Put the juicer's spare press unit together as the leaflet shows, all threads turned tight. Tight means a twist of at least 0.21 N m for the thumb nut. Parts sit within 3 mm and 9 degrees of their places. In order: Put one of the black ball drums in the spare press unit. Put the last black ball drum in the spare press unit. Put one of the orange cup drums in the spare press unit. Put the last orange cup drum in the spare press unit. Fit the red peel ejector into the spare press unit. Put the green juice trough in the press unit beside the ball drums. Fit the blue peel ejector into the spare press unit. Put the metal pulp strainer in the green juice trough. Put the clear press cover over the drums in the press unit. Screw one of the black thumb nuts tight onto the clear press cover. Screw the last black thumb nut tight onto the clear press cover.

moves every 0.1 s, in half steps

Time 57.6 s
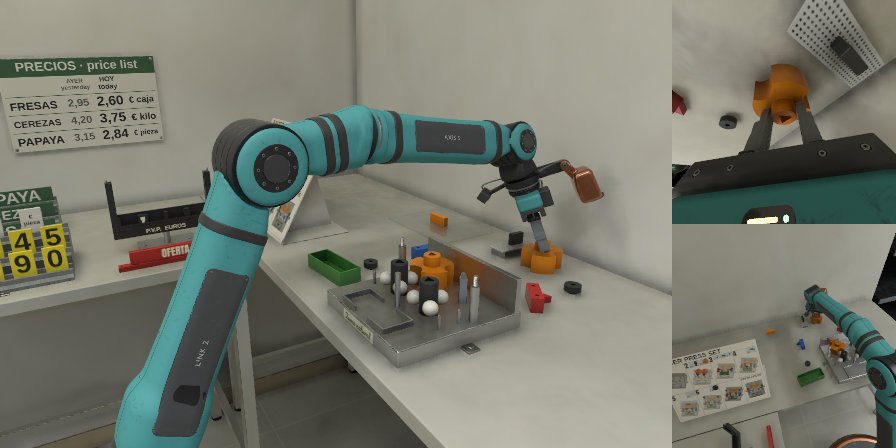C518 R607601503536593491525500597033

R498498499500500500490
R498498499500500500490
R498498499500500500490
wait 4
R496474495
R490452488
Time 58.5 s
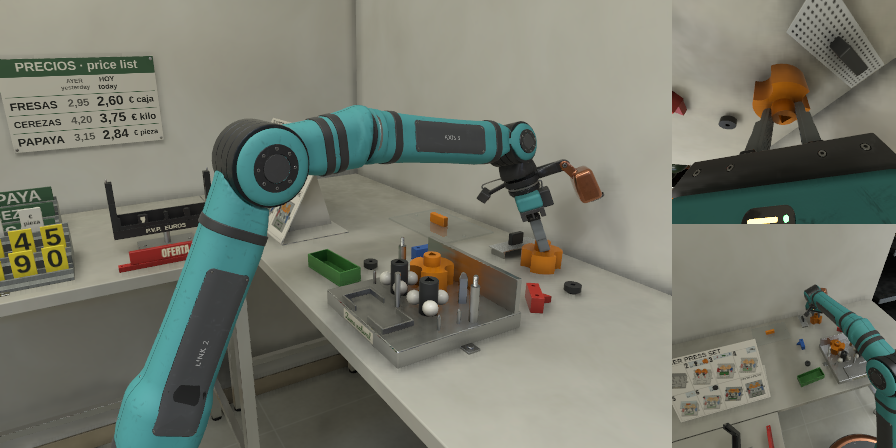C518 R607601503536593491525500597031

R468422470500498500500
R444408445500496500500
R422408425501492498500
R408418410502490499500
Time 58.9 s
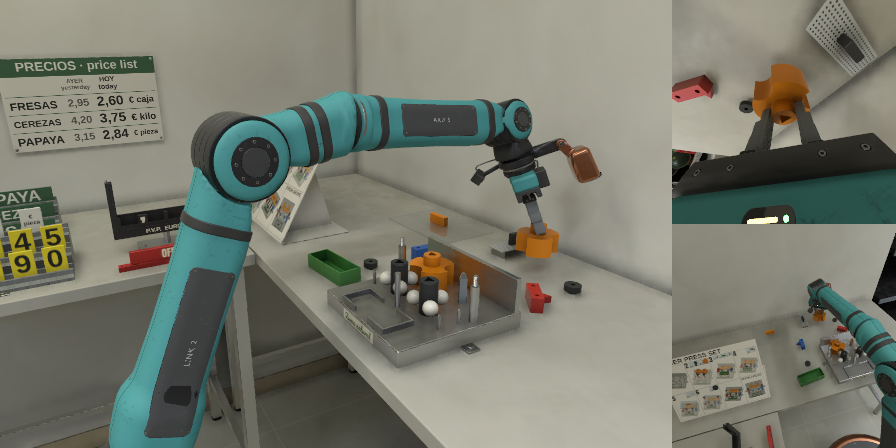C518 R600588496536593491523500597031

R400434405500488500500
R397442402500488500500
R395448402500488500500
R395450400500488500500
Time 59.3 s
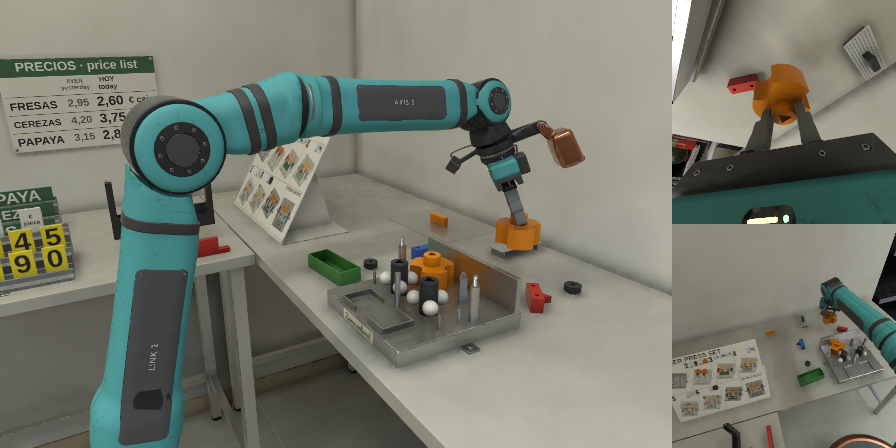C518 R583578480537593495516499599031

R394454396500486500500
R394458397498486500500
R393470397500488500500
R396482403500490500500
